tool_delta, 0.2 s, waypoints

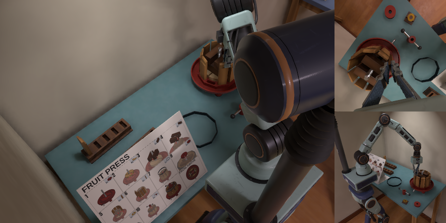R 185 950 899, 1 100 1, 14 0 -99, 8. Base. Camera 1919, -5 82 57, 100 7 0

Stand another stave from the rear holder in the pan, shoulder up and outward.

R500501510500500500492 B500500500
